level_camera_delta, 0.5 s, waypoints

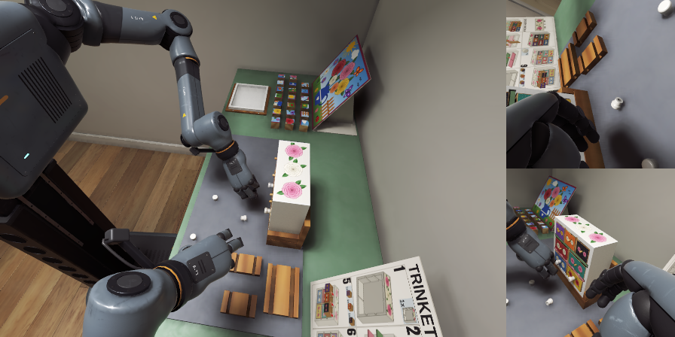R -85 479 183, -18 91 38, 90 -1 44, 74, tips 17 1 124, 28 92 125, 6 92 125, -13 40 66. L -4 622 443, 39 87 29, -30 -18 94, 32, tips 16 -23 123, 26 -71 124, 6 -71 124, -13 -40 66. Base. Camera 719, 1 77 64, 100 -2 0

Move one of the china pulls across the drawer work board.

R500500500t500501500i500501500m500500500r500500500 L488520435470512550501t500500500i500500500m500500500r500500500 B500500500
